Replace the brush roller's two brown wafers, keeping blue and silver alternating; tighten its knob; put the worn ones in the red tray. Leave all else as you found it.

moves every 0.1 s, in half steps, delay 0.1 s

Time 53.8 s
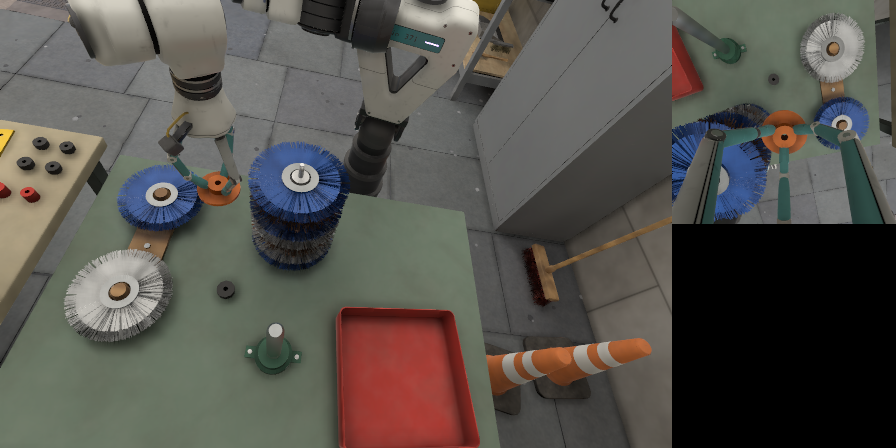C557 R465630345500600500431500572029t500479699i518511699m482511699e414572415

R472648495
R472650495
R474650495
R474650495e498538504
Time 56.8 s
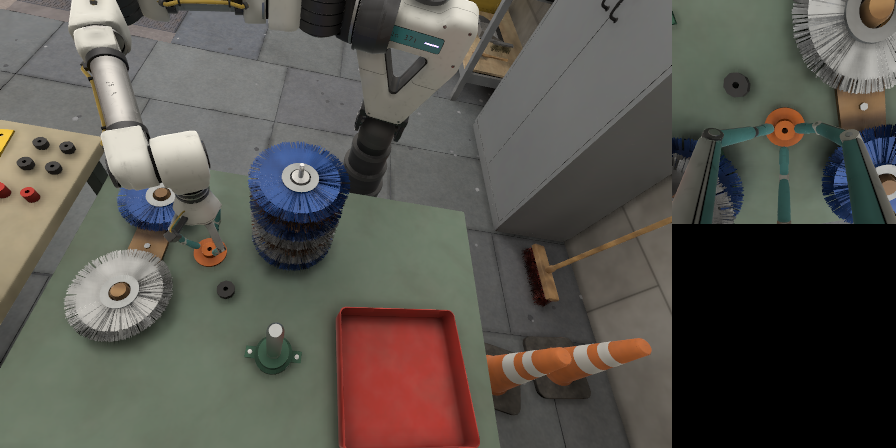C557 R455681343500600500431500572038t500475699i522513700m479513699e412588418

R528350507t500483501i515508500m484509500e500456508
R536344510t500482501i515509500m484509500
R538342510t500482500i516509500m485509500
R538340510t500483500i516509500m485509500
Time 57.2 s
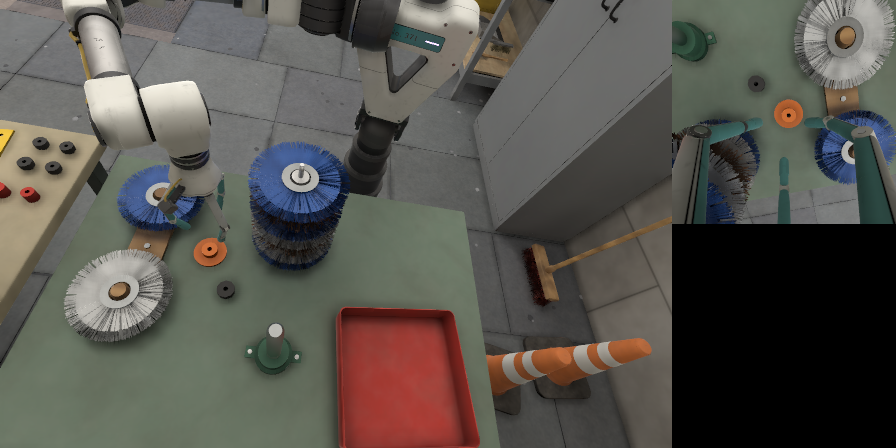C557 R459658343500600499431500573079t500454700i539523700m461523700e412581419

R539342512t500483500i515509500m485509500
R549350515t500483500i515509500m485509500
R563364517t500483500i515509500m485508500e516450467
R587388522t500483500i515509500m485508500e522446455
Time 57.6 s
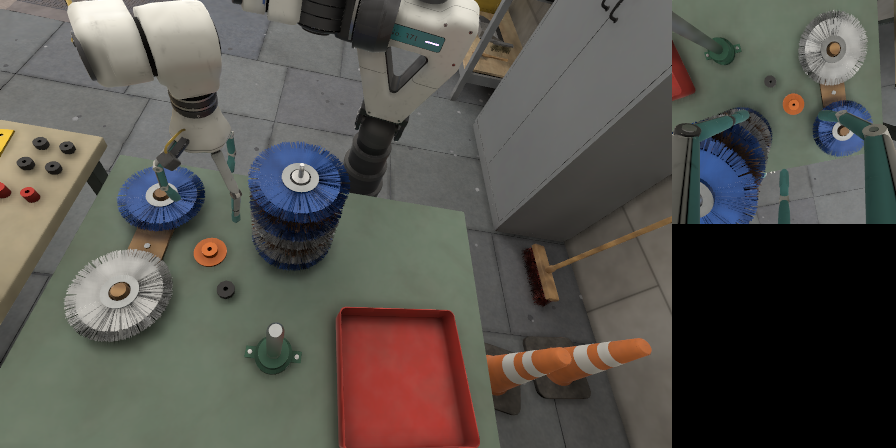C557 R465632345500600499431500573124t500431700i559534700m441534700e413574416

R607408527t500483500i515509500m485508500e527446447
R623428532t500484499i515508499m485509499e531448441
R627442532t500484496i515508496m485509496
R619460530t500484493i514508493m485508493
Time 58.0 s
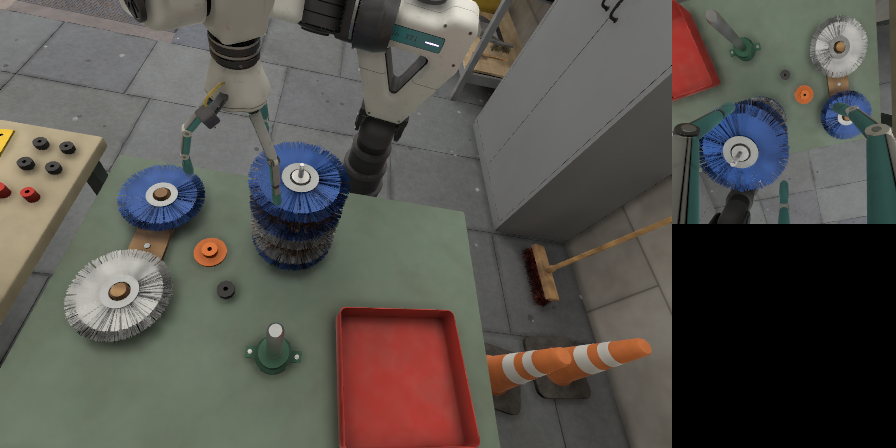C557 R481615349499600499431500572170t500408700i579546700m421545700e418564407

R603476527t500483490i515509490m485508490
R583494522t500487491i512507490m488507490
R563512519
R541534512
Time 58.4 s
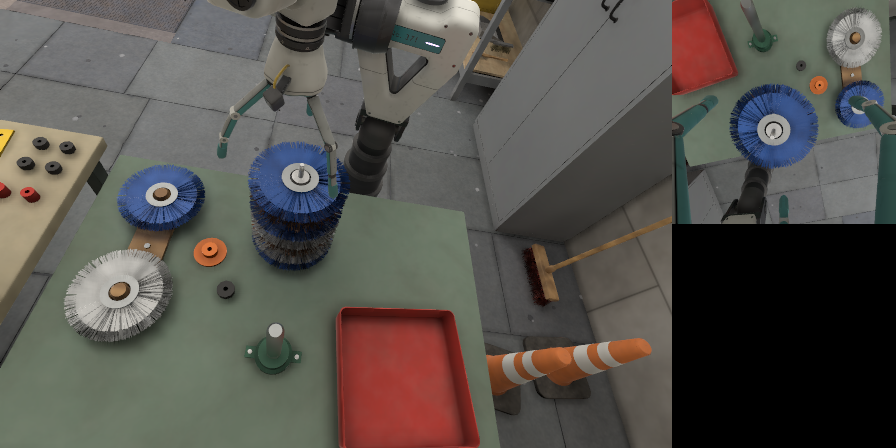C557 R498610353499600500431500573175t500387689i597556690m403555690e424557396

R524554507e498516494
R510572504
R504580504
R502576502
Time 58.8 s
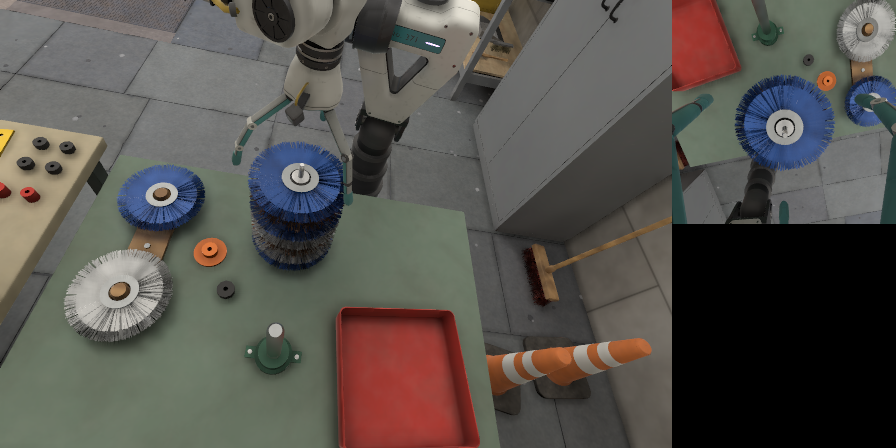C557 R503618355499600500431500572175t500384687i600558687m400558686e425558393

R502564500
R504540502
R504520502
hold
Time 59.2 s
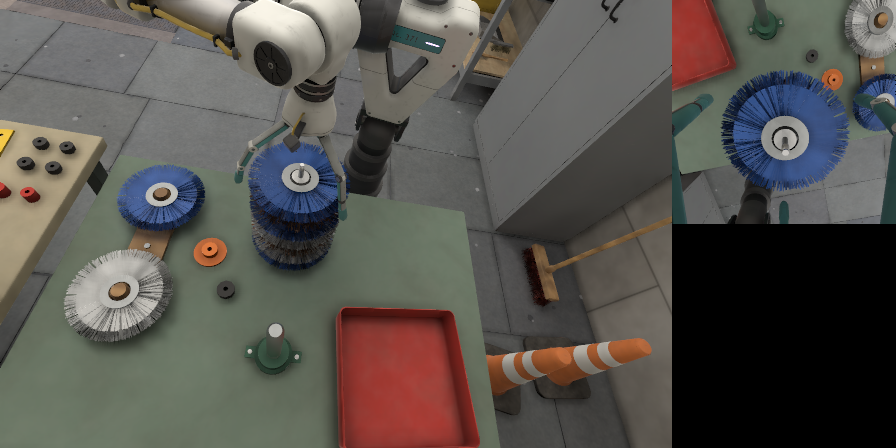C557 R503630355500600500431500572175t500384687i600558687m400558686e424564392

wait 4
R504498502
hold
hold
Rt500506504i496498504m503498504
hold
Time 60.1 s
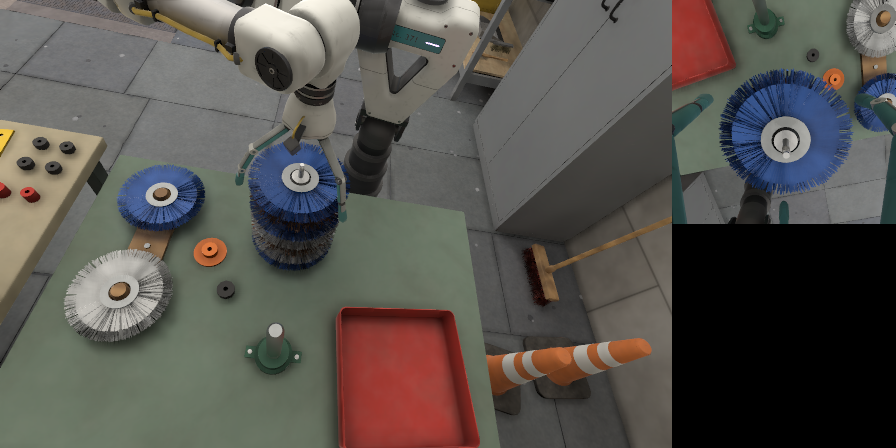C557 R503631355500600500431500572175t500385687i600558687m400558686e424564392

Rt500506504i496498504m504498504
Rt500504503i495497504m506497504
Rt500504503i495497504m506497504
Rt500504503i495497504m505497504
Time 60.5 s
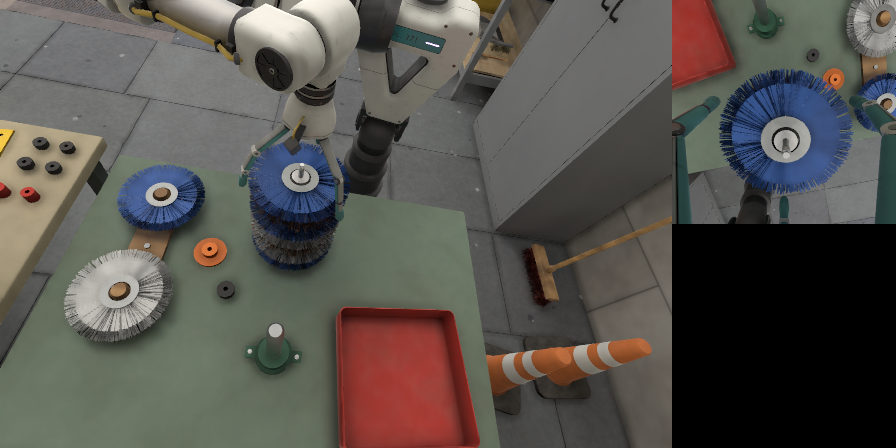C557 R503631355500600500431500572175t500392692i594555692m406555692e424564392

Rt500504503i495497503m504497503
Rt500505503i495497503m504497503
Rt500505503i496497503m505497503
R504500502t500505503i501500500m501500500
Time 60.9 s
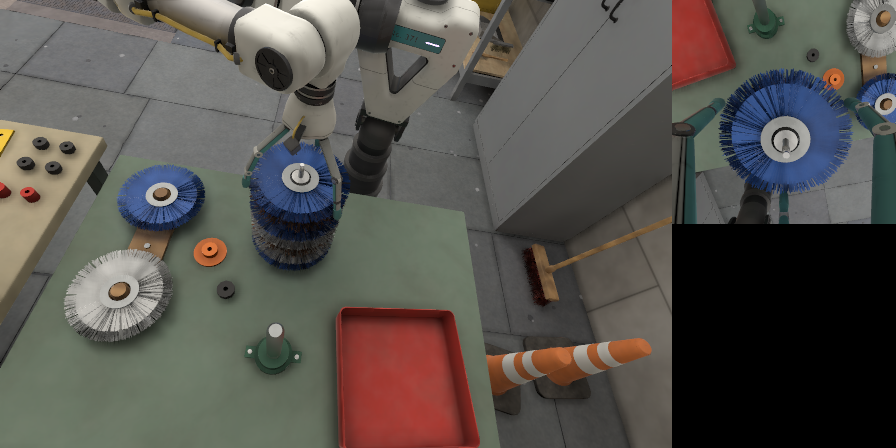C557 R503631355500600500431500572175t500398696i590552695m410552695e424564392

Rt500501501
Rt500507502i488493504m511493504
Rt500515504i475486508m523486508
R502498502t500523506i468482510m532481510
hold
Ri470483509
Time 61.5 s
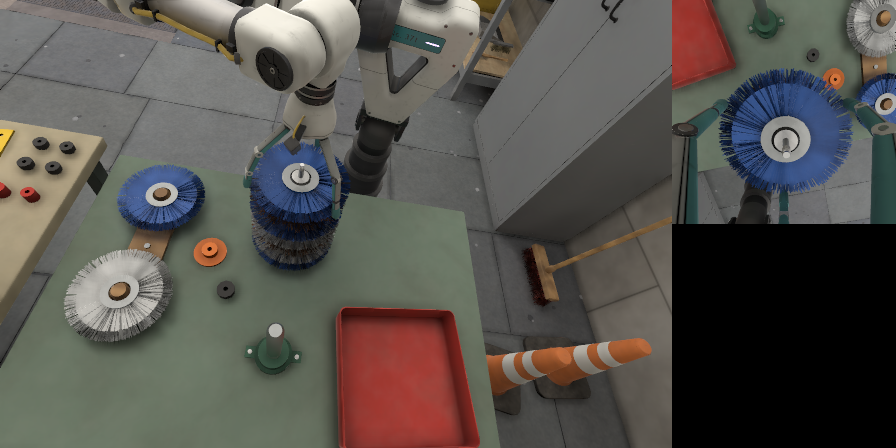C557 R504630355500600500431500572175t500401698i589551696m412551696e424564392

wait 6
R502496502
R502490502
R502480502
R504468502
R504450502
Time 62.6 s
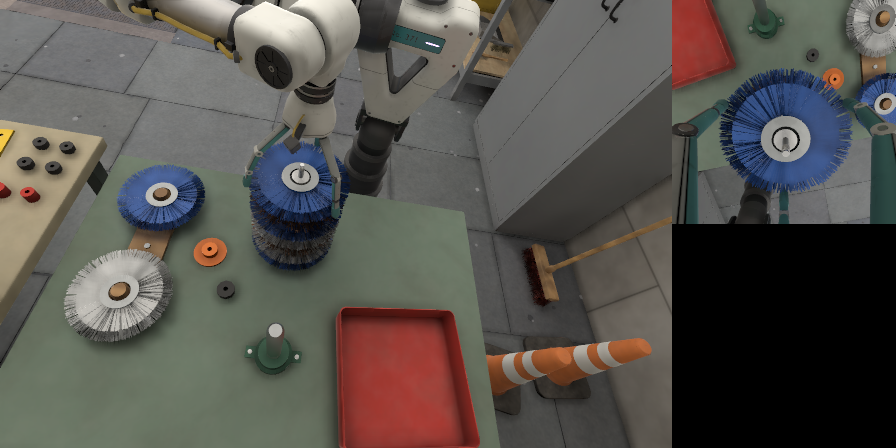C557 R503630355500600500431500572175t500401698i589551696m412551696e424564392

R506432500e501472510
R510422501e508468504
R518422503e512462501
R538438506
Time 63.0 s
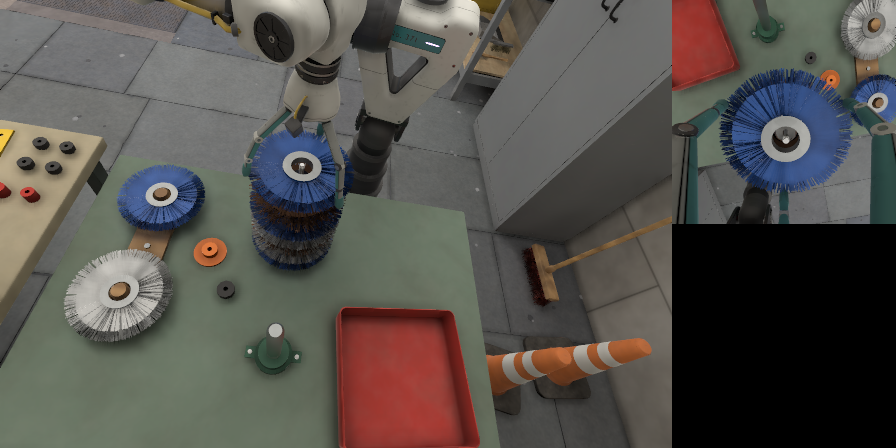C557 R504620355500600500431500572175t500401698i589551696m412551696e425559393

R560456507
R590476511i470484509m531481509
R614488510
R628496512e580460422
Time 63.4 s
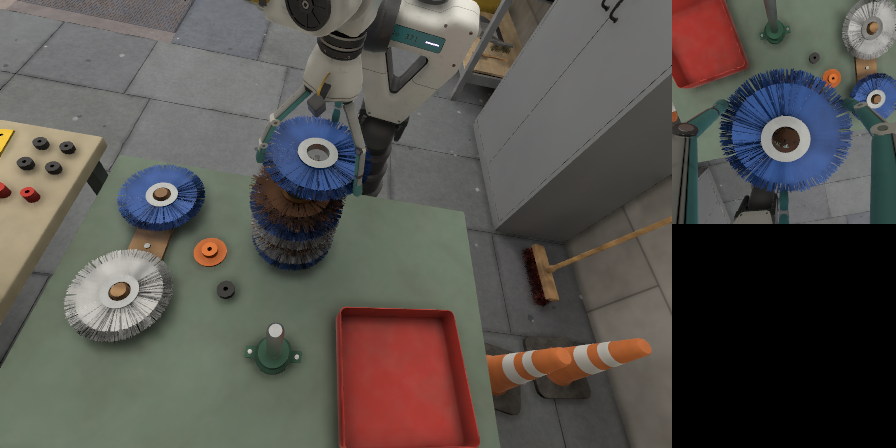C557 R512612356500600500431500572175t500401698i589551696m412551696e431553387

R630500513e588458426
R613508514
R597518513
R596538511
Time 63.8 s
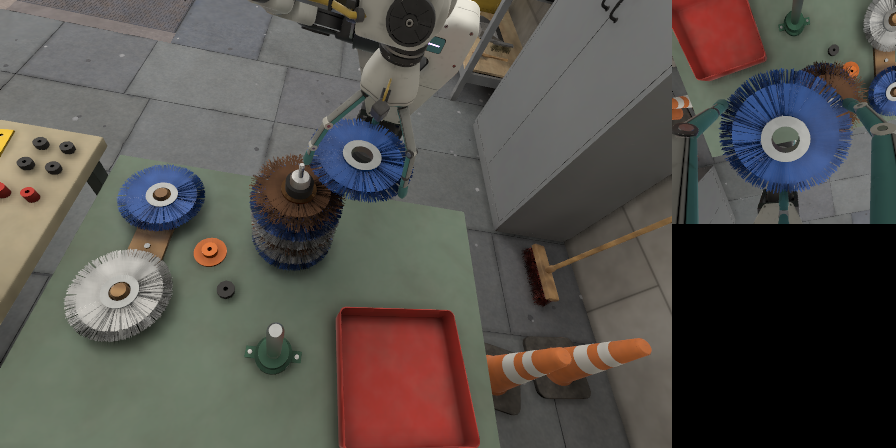C557 R532612357499600500431499572175t500401698i588551696m412550696e446545374

R604554511
R616568512
R619574514
R607578513
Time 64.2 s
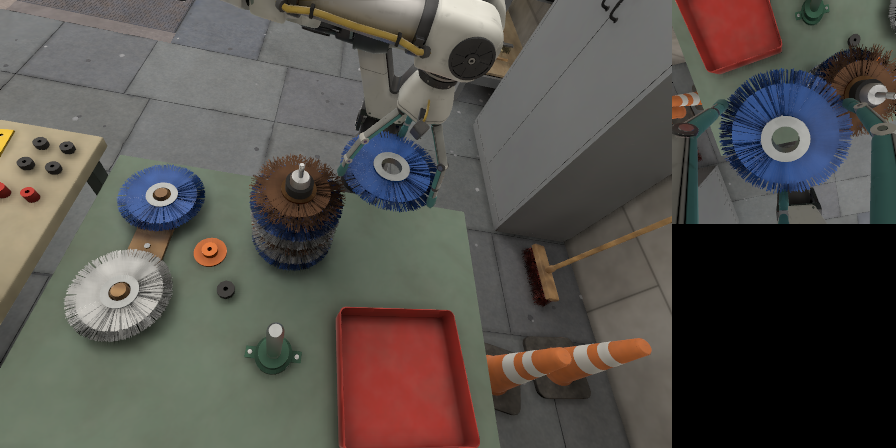C557 R549620359499600500431499573175t500401698i588551696m412550696e461545363

R587580512e583522452
R558582509e556528465
R530584506e531534474
R512582503
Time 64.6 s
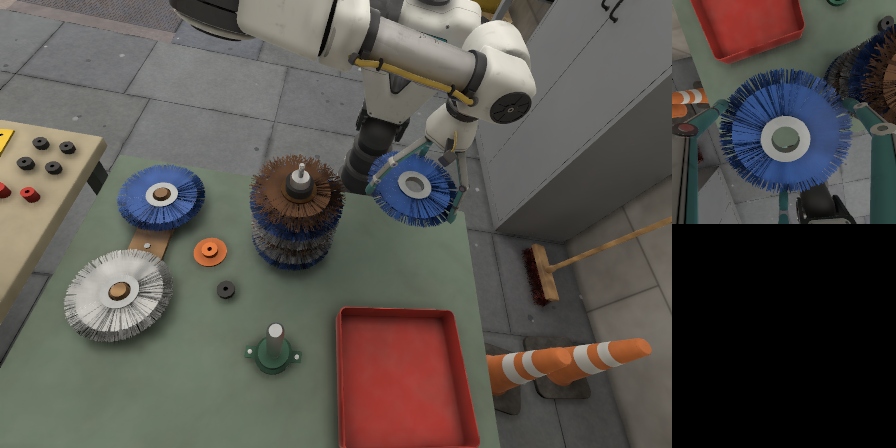C557 R564634360499600500431499573175t500401698i588551696m412550696e477548354

R504580502
R502578502
R502578502
R502578502
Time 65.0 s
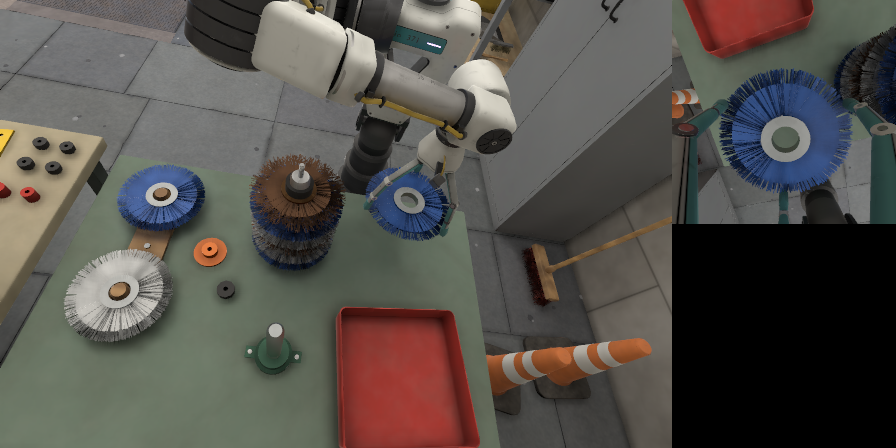C557 R565648360500600500431500573175t500401698i588551696m412550696e480554350

R502578502
R502578502
R502578502
R502578502e513542487
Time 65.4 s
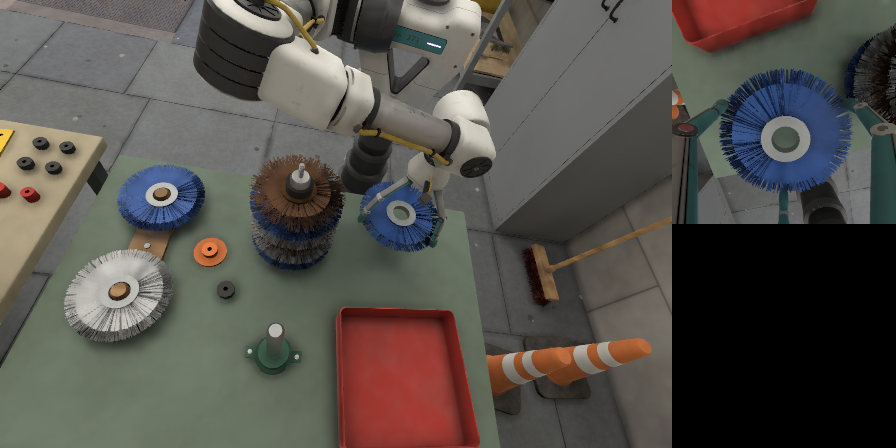C557 R565661360500600500431500572175t500401698i588551696m412550696e482562347

R504578502t499521505m532481509e511544487
R502578502e515540489
R502578502
R502576502
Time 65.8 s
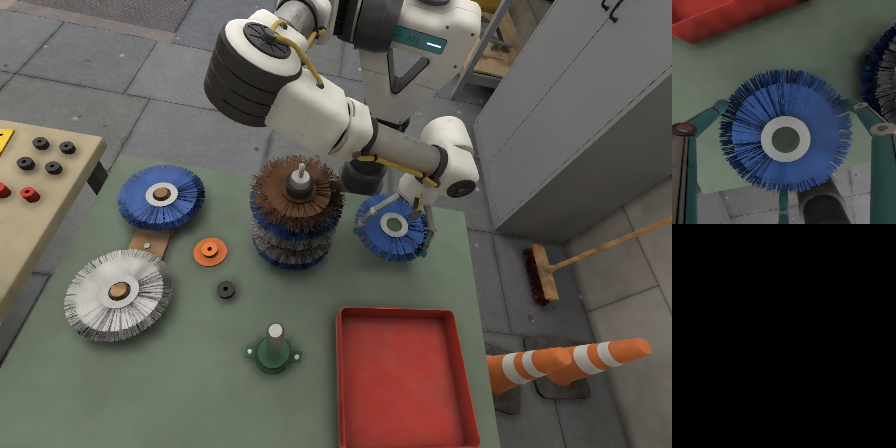C557 R565675361500600500431500572175t500402697i588551696m412550696e485569344

R502576502
R502568502t499521506i471483508
R502556500t499521506
R502534502t499521506
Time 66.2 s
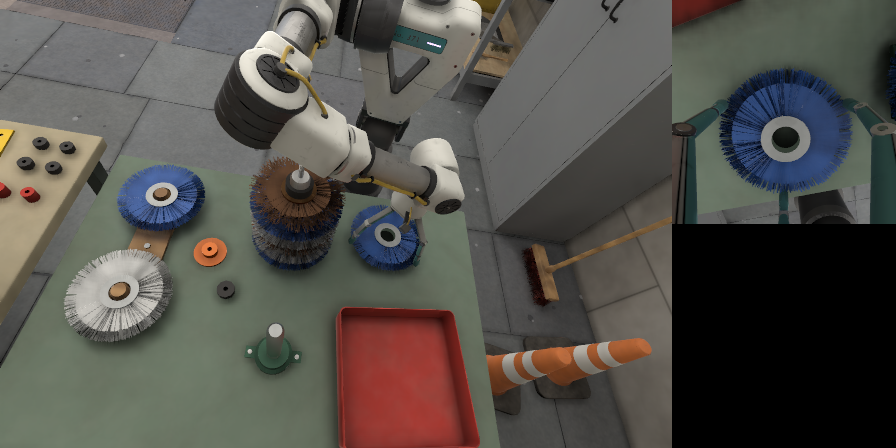C557 R565688360500600500431500573175t500402697i588551696m412550696e488577343

Rt499521506
Rt499521506
Rt499521506
Rt499521506
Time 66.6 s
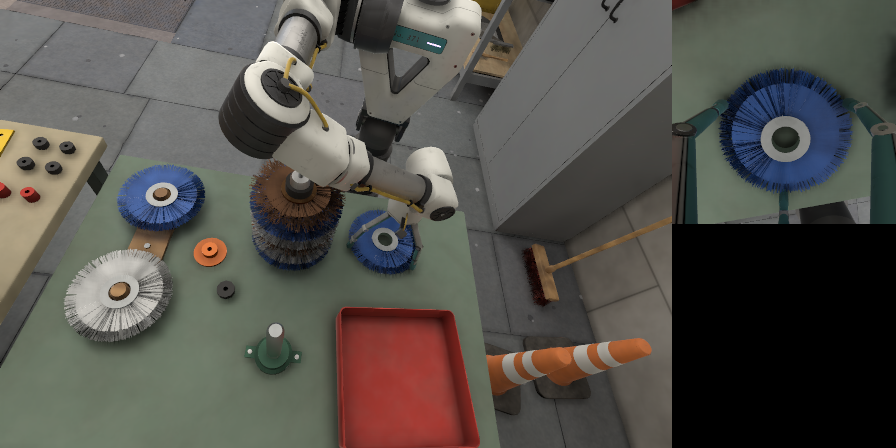C557 R565692361500600500431500572175t500401697i589551696m411551696e488580342

Rt499521506
R502498502t499510503i486492505m516491506
Rt500501500i500500501m500500501
Rt500499499i501500499m499500499
Rt500498499i501501499m499500499
Rt500498499i501501498m499500498
R502498500t500497498i502501498m498501498
Rt500490494i507504494m493505494
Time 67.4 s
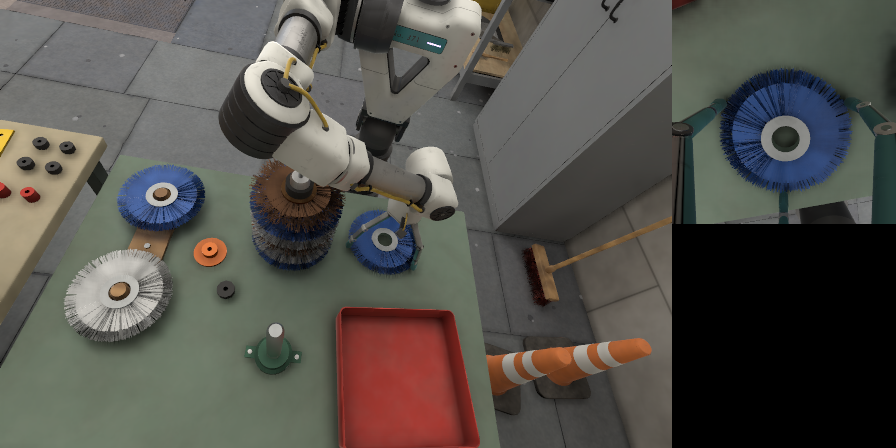C557 R565692361500600500431500572175t500399696i591552694m410551694e488580342

Rt500485491i511506491m489507491
Rt500487492
hold
hold
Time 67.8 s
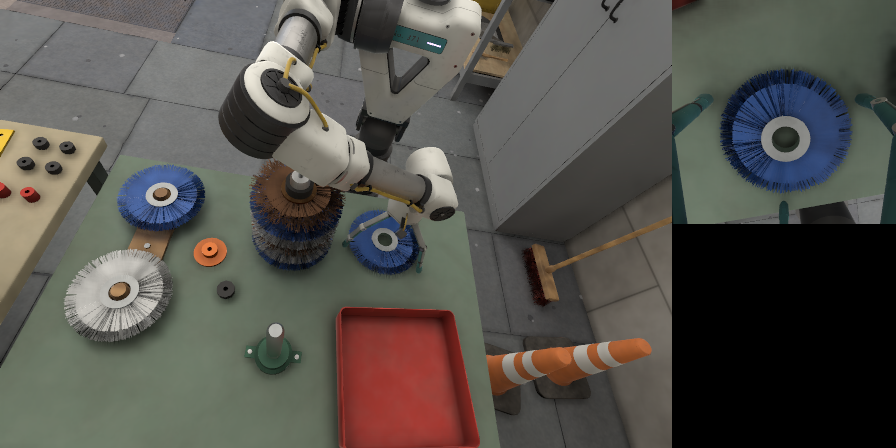C557 R565692360500600500431500572175t500383686i601558686m399558686e488580342

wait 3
R502470502t500505504i495497505m505497505
R502440502t500511508i490494509m510494509
R502408500t500513509i489494509m511494509
R502392502t500514509i488494509m511494509
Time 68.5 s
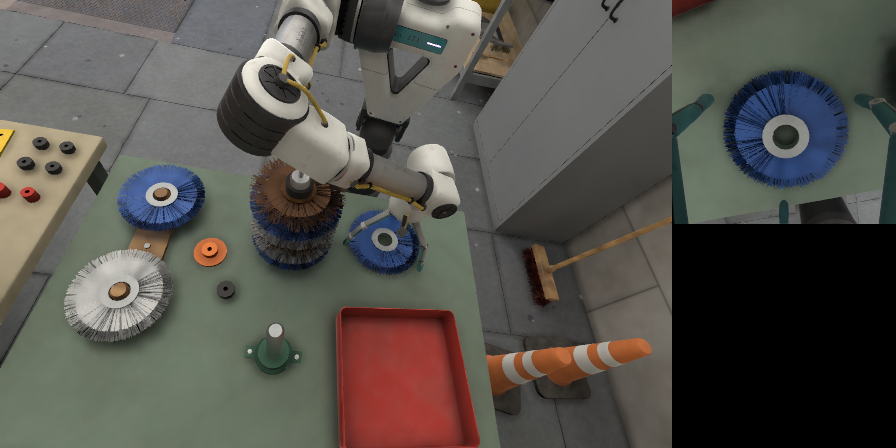C557 R565689360500600500431500573175t500387690i598556689m402556689e487578343

R502386502t500513507i489494507m511494507e475430517
R502382502t500513504i489494505m511494505e477426521
R504382502t500512501i489493502m512493502
R504380502t500512500i490494500m510494500
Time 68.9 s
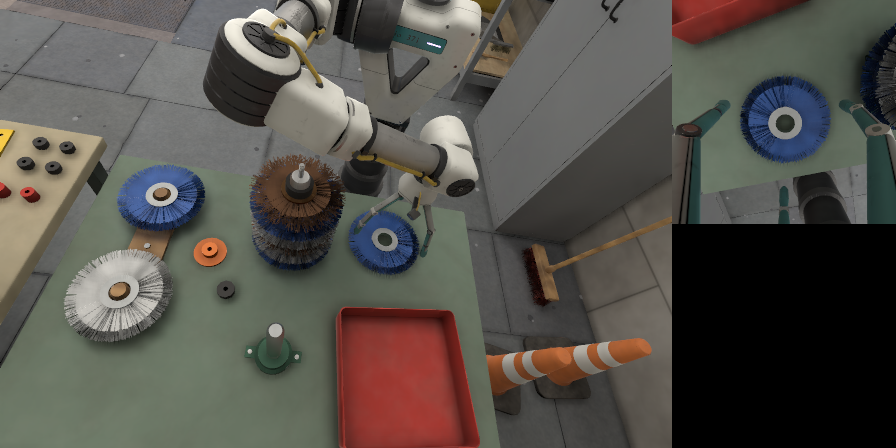C557 R565671360500600500431500572175t500405700i583548699m417548699e484566345

R502384502t500511500i490494500m509494500
R502384500t500512500i490494500m510494500
R502382500t500512500i490494500m510494500
R498384502t500511500i490494500m510495500
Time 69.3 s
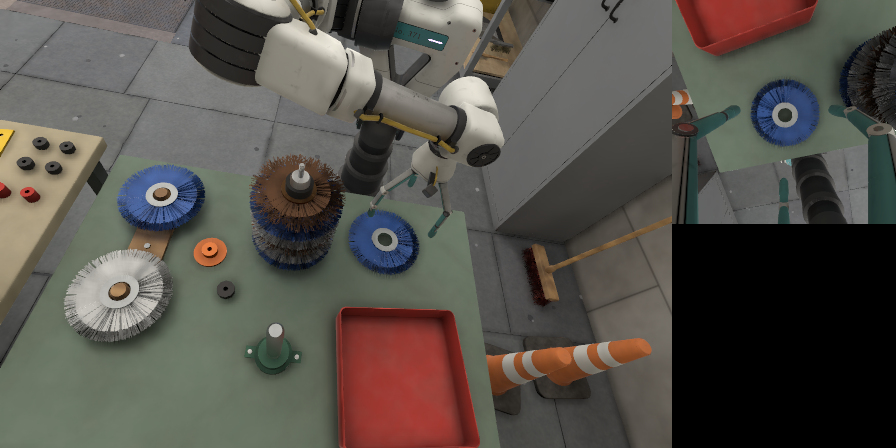C557 R565651360500600500431500573147t500421700i570540700m430540700e481556349

R480392501t500512500i490494500m510495500
R458400498t500512500i490494500m510494500
R428408496t500512500i490494500m510494500
R404412493t500512500i490494500m510494500
